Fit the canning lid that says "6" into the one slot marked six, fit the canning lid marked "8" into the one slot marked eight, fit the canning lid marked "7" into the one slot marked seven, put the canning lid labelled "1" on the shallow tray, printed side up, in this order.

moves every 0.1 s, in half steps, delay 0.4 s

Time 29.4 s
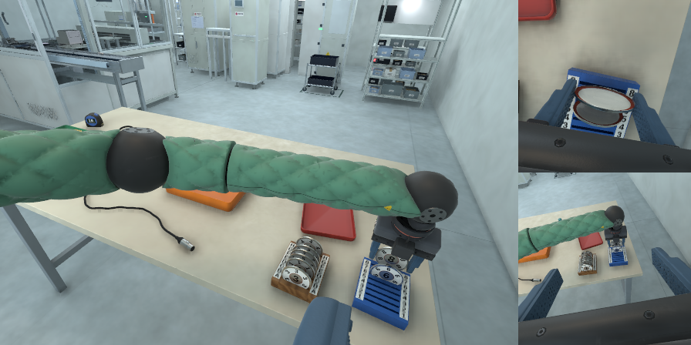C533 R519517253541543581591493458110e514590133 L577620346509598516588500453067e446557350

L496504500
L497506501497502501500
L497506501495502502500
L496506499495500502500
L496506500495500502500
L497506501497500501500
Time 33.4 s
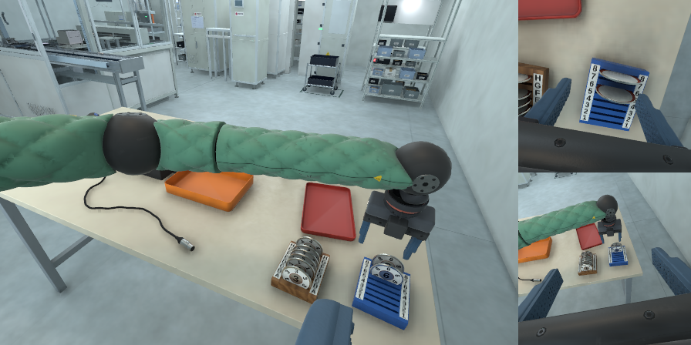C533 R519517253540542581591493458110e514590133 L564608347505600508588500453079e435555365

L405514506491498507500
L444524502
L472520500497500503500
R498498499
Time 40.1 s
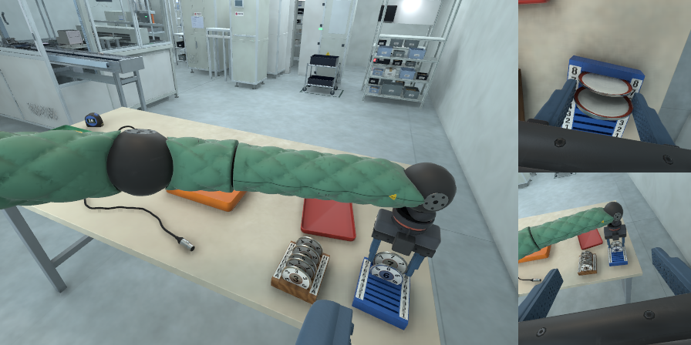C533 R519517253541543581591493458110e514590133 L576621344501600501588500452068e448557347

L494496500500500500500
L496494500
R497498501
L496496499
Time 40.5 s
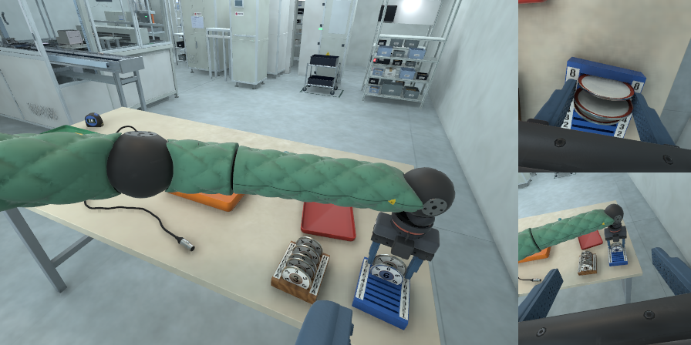C533 R519517253541543581591493458110e514590133 L576623344502600503588500452068e447558347

L496494499501500498500
hold
hold
L496500500
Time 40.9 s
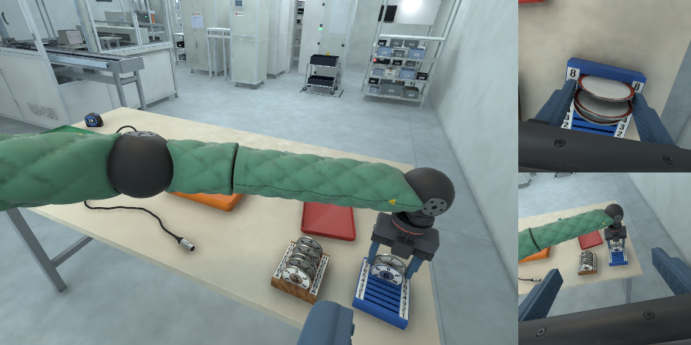C533 R519518253541543581591493458110e514590133 L576622344501600503588500452068e448557347

L496504500
L496506500
L496508500
L496512499
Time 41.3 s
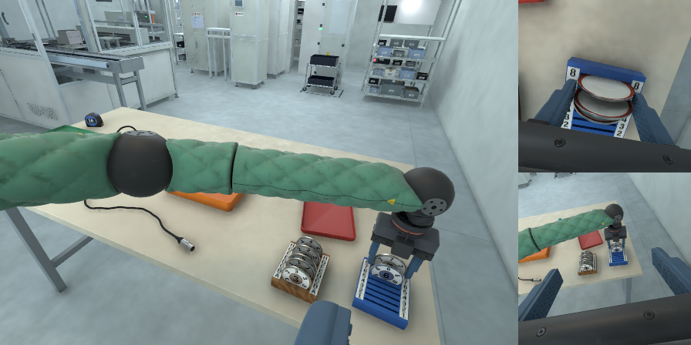C533 R519517253541543581591493458110e514590133 L576622344502600503588500452068e447557347

L496514499
L496514499
L498514499
hold
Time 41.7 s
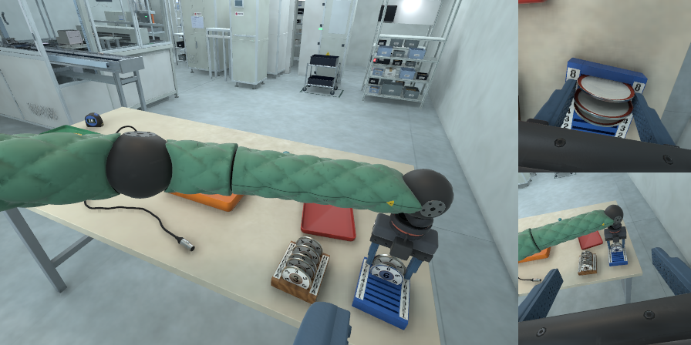C533 R519517253541543581591493458110e514590133 L576623344502600504588500452068e448558347

L496504499
hold
hold
L496496500
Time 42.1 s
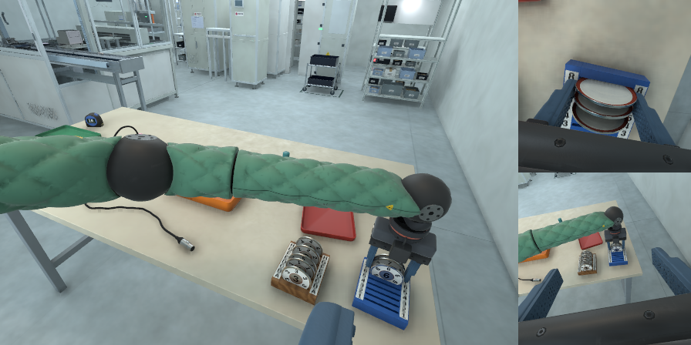C533 R519518253541543581591493458110e514590133 L576626344502600503588500452068e448559346

hold
hold
hold
L496496500500500500511
hold
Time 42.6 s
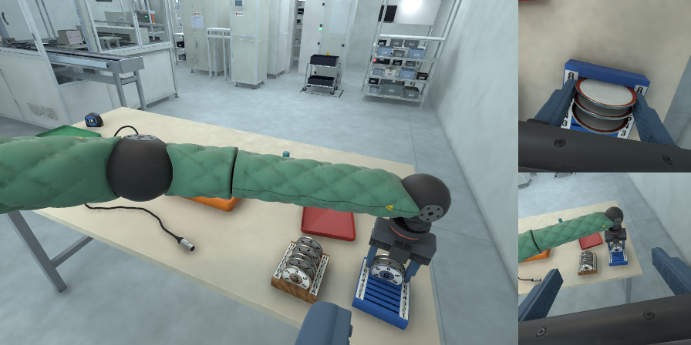C533 R519518253541543581591493458110e514590133 L576626344502600503588500452068e448559347

hold
L496496499
hold
hold
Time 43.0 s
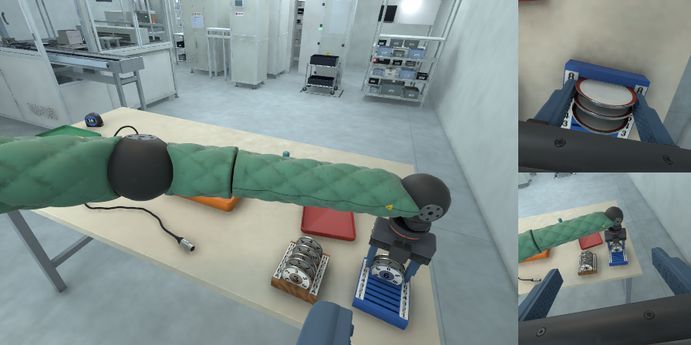C533 R519518253541543581591493458110e514590133 L576626344502600503588500452078e448559347

hold
hold
L496480499
L496462499
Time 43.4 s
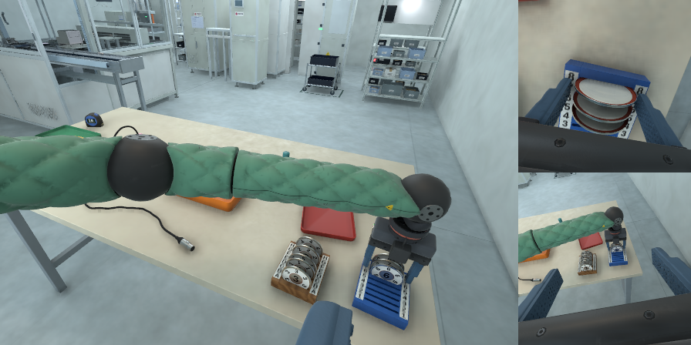C533 R519517253541543581591493458110e514590133 L576626344502600503588500452079e448559347

L494438500
L485424501
L455428500503498497500
L421448499505498498500
L397474501505498498500
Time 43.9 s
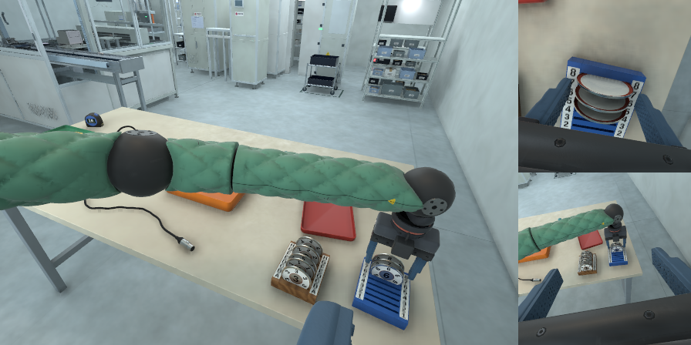C533 R519518253541543581591493458110e514590133 L576619344502600503588500452079e447556349

L389492500505498498500
L383500498505498498500e423528573
L384500496505498498500e424526565
L386502497505498498500e426522557
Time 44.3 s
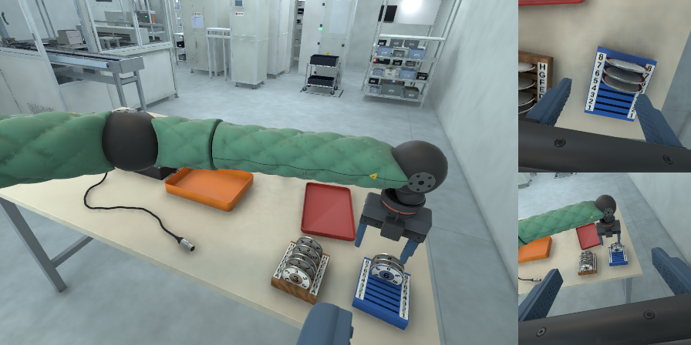C533 R519517253541543581591493458110e514590133 L562607343504600507588500453079e435553366

L390508496505498498500
L422516498
L455522500
L481516499
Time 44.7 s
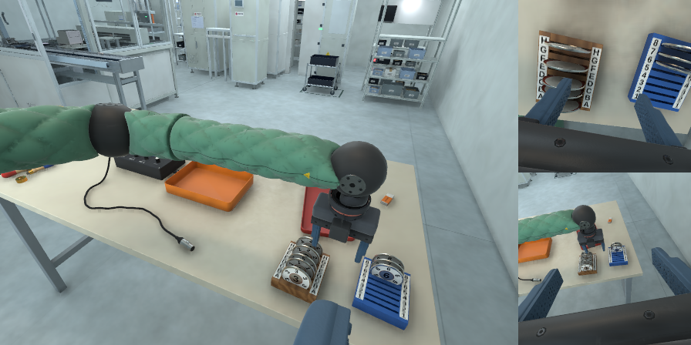C533 R519517253540543581591493458110e514591132 L537608343507599512589499454079e415557383

L491506501
hold
hold
L497514501
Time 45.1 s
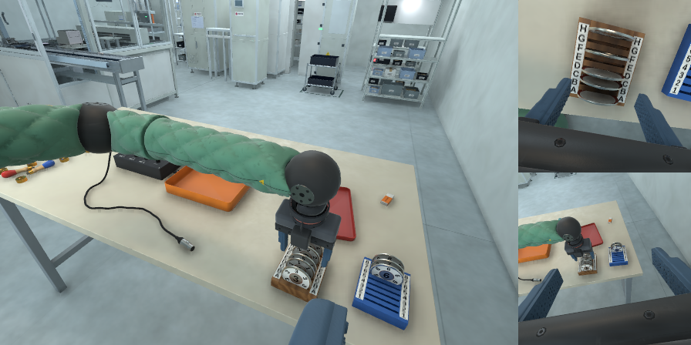C533 R519517253541543581591493458110e513591132 L526612342507599513589499455079e407560389

L497532501502500501500
L496544500
L497546501
L497538501
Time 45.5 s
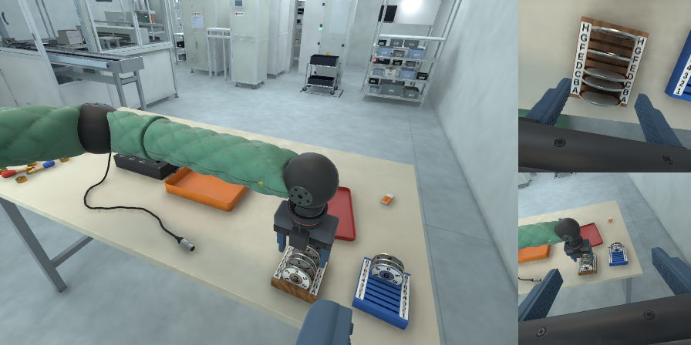C533 R519517253541543581591493458110e514591132 L526613343507599513589500455079e407560389

L496524499
L496510500
hold
hold
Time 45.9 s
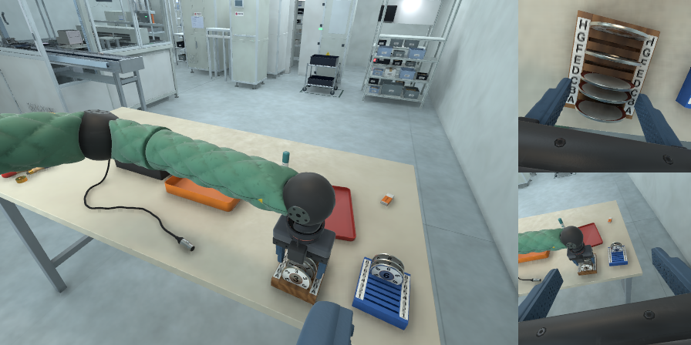C533 R519518253541543581591493458110e513591132 L526623343506599514589501455079e407564388

hold
L500496500501498498484
hold
L497498501500500500500
L496498500
hold
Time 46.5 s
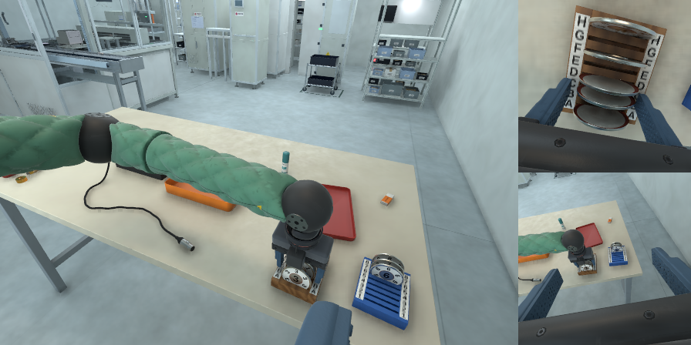C533 R519517253541543581591493458110e513591132 L526625343507599514589500455079e407565387

hold
L497490501
L497476501
L498452499
L496432499
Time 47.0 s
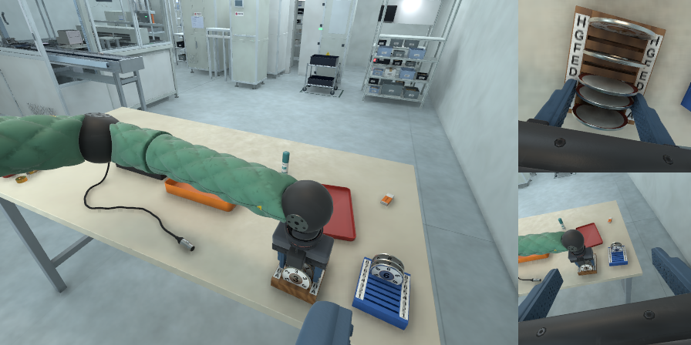C533 R519517253541543581591493458110e514591132 L526625343507599514589500455067e407565387

L499416504498498499500
L504406512495492496500
L516424530488480491500
L530458556479466483500
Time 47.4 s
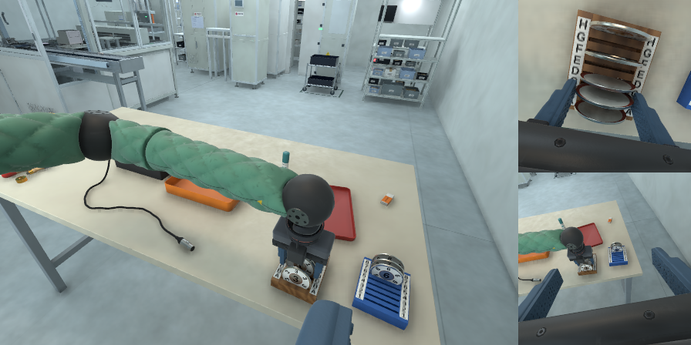C533 R519518253541543581591493458110e513591132 L526618343507599514589500455067e407561388

L540488575470454478500
L543502583468450477500e480546501
L544506581465450480500
L543506577464452482500
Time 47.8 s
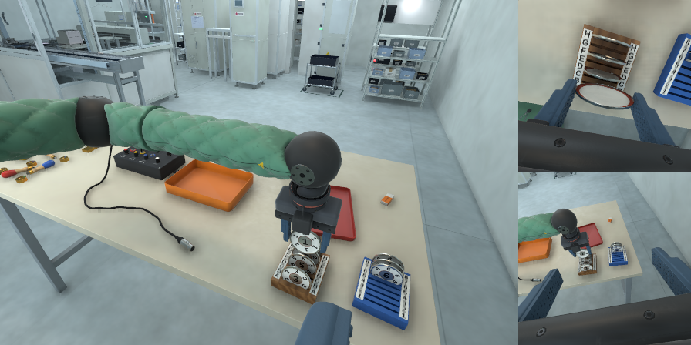C533 R519517253541542581591493458110e514591132 L529601347510599509594493465067e405557391

L543504579463452484500
L544504581460452487500
L543506583457452490500
L542510580456454492500
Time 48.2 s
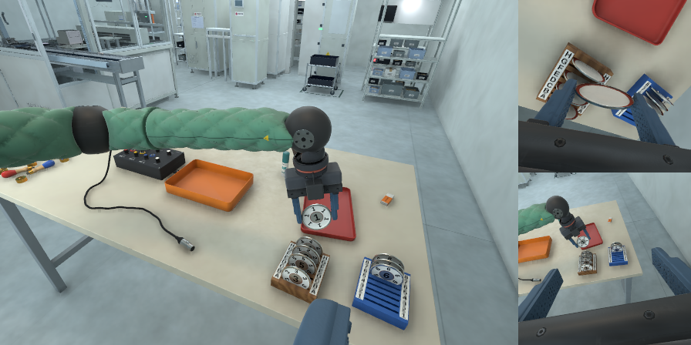C533 R519518253541543581591493458110e514591132 L538602365525596491597476505067e400565392

L543520579455458493500
L540532573459462495500
L535548565463466496500
L527558553468472499500
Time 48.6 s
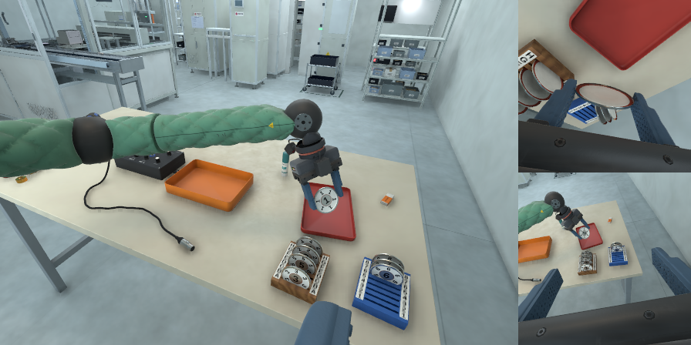C533 R519517253541543581591493458110e514591132 L548603382539588474585476546067e401571389

L519558535477480500500
L510552523485486501500
L502532511492494499500
L499510504
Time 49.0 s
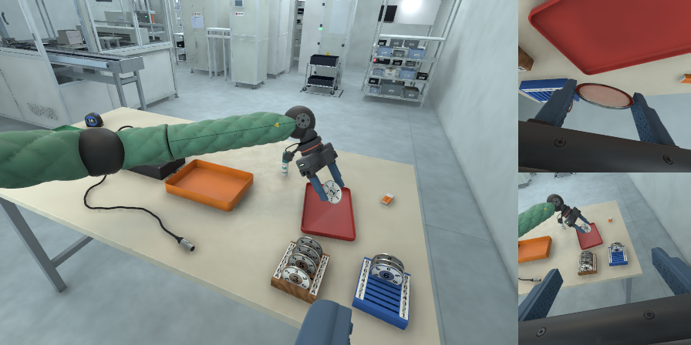C533 R519518253541543581591493458110e514591132 L557612397550577460569492572067e408575383

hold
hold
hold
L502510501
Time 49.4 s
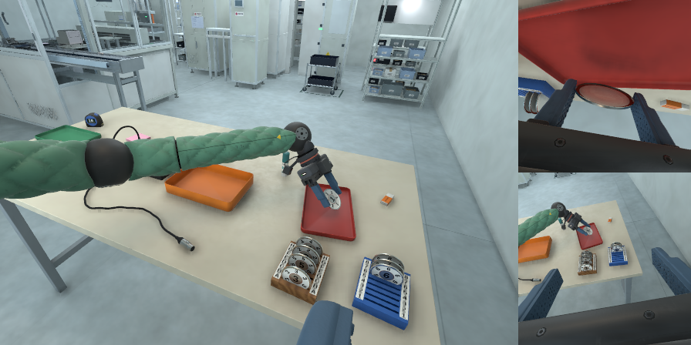C533 R519518253541543581591493458110e514591132 L559621402553572456563501578067e411578379

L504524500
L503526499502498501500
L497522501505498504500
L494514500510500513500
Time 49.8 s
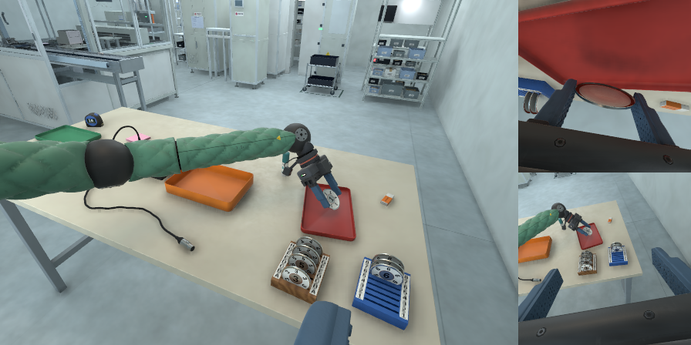C533 R519517253541543581591493458110e514591132 L559622402553573457563500578067e412578379

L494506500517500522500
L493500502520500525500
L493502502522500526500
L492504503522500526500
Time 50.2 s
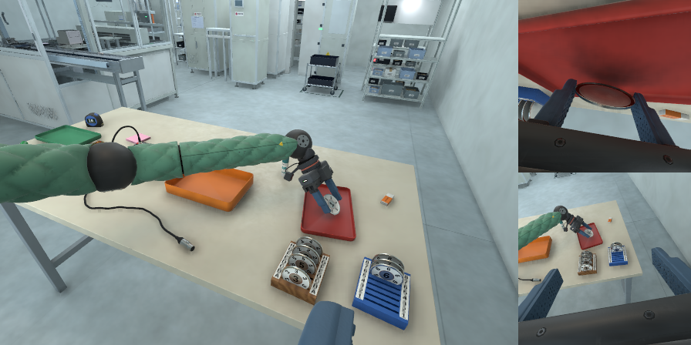C533 R519518253541543581591493458110e514591132 L560628402552575459562500578068e414578377

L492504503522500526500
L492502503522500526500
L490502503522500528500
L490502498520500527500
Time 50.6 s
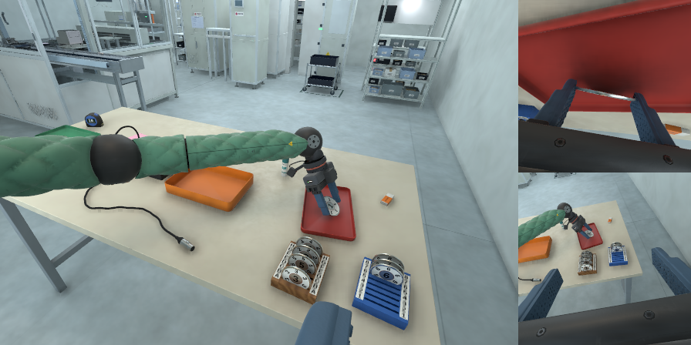C533 R519518253541543581591493458110e514591132 L560629402537588471563500578068e420570375

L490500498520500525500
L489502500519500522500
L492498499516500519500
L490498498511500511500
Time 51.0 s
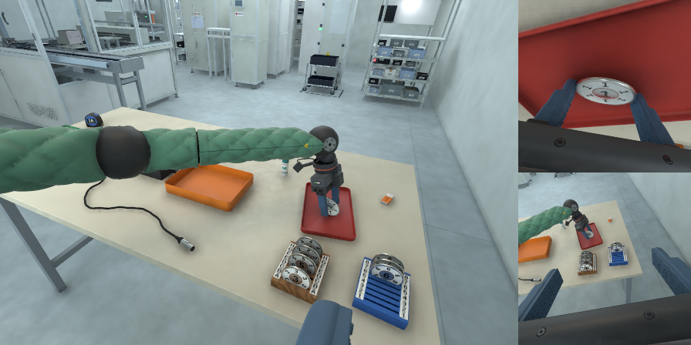C533 R519518253541543581591493458110e514591132 L559631403518597485563500578068e430563369

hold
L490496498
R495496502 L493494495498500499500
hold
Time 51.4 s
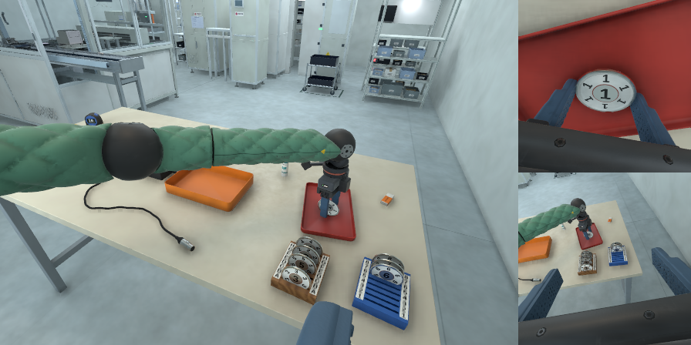C533 R519518253541543581591493458110e514590132 L558632404503600498563500578067e437559361

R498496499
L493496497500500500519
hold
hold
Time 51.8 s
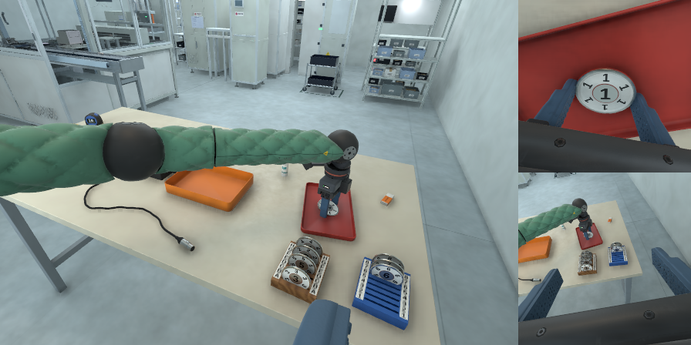C533 R519517253541543581591493458110e514591132 L558632404502600498563500578067e438559361

hold
L491492496
L491474496
L493454497499500497500
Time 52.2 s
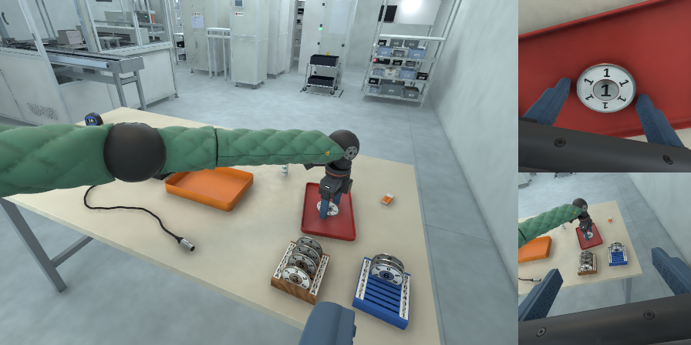C533 R519517253541543581591493458110e514590132 L558632404502600498563500578086e438559360

L490430503493500491500
L484418507486500482500
R495496502 L477416515472500466500e438522560
L473422520460500453500
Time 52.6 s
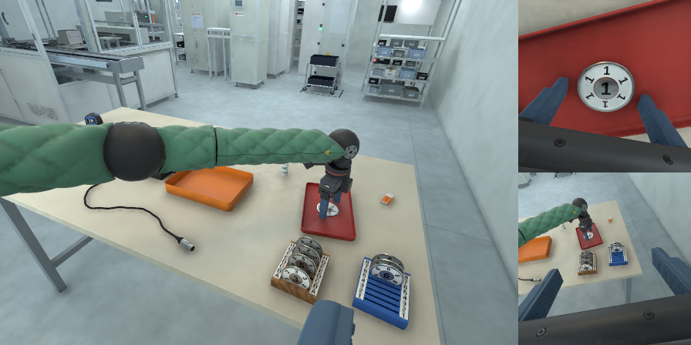C533 R519517253541543581591493458110e514590132 L558629404502600498563500578086e436557363

L467424526454500446500
L469424525456500449500
L473436520463500458500
R499498497 L483456511475500469500
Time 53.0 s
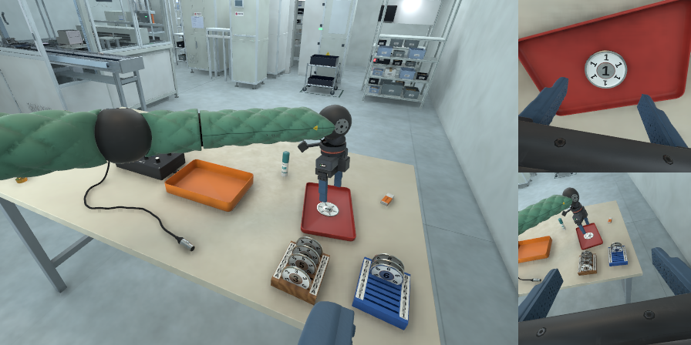C533 R519517253541542581591493458110e514590132 L555612406520597484563499578086e419561380

L489476506486500482500
L494490504
L499496497
hold
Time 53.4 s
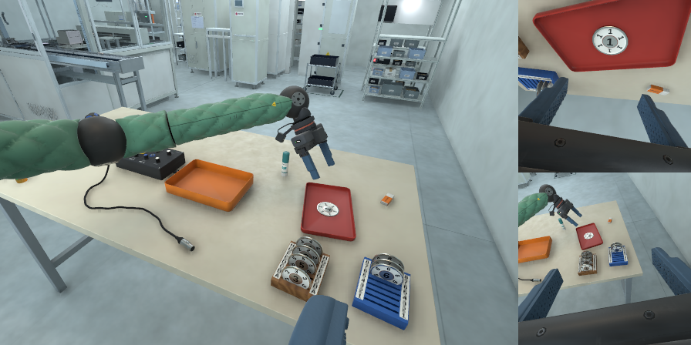C533 R519517253541543581591493458110e513591132 L550598410550577460563500578086e403570388

L496496499
R496496500
hold
hold
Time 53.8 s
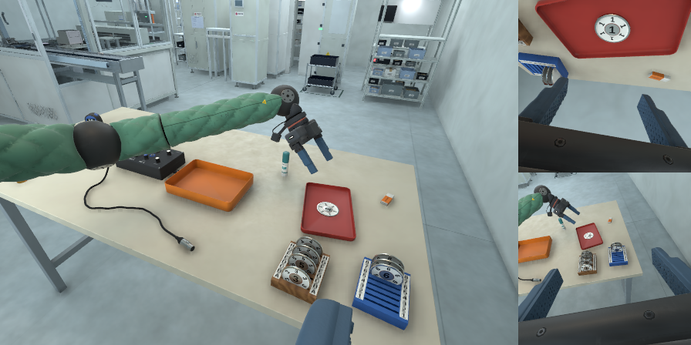C533 R519518253540543581591493458110e513591132 L549596411554573457563500578086e402571389

L496496499
hold
hold
hold
hold
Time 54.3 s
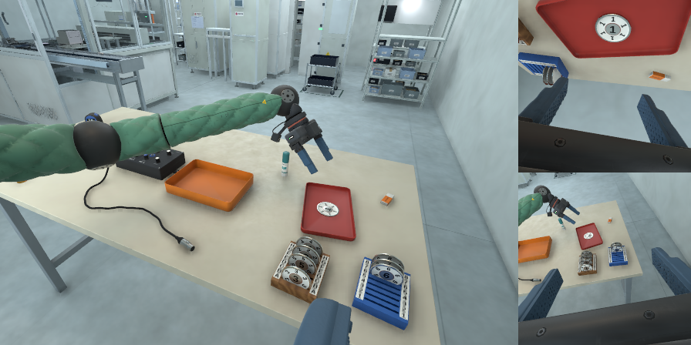C533 R519517253541543581591493458110e513591132 L549596411554573457563500578086e402571389

R496496500
L498496499
hold
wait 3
L496498500
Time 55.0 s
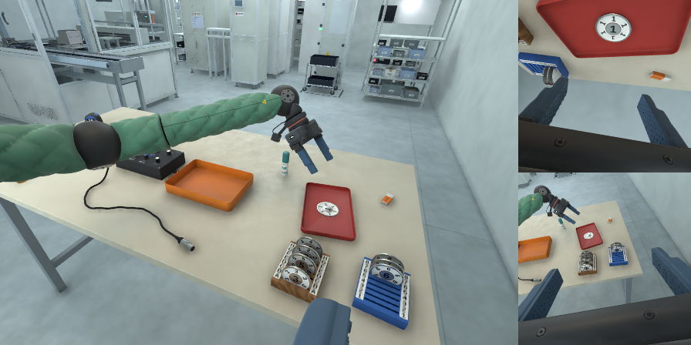C533 R519517253541543581591493458110e514591132 L549596411554573457563500578086e402571389

hold
hold
hold
hold
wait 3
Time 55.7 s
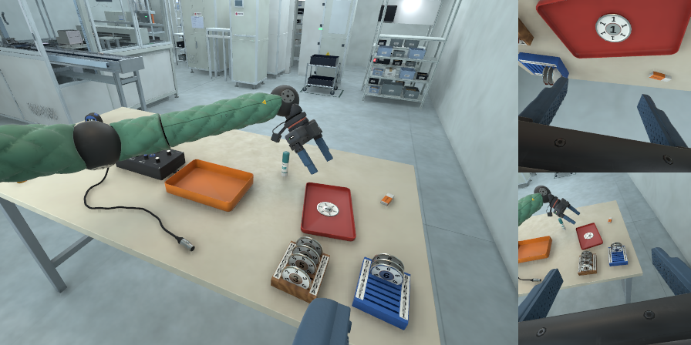C533 R519517253541543581591493458110e514591132 L549596411554573457563500578086e402571389

done
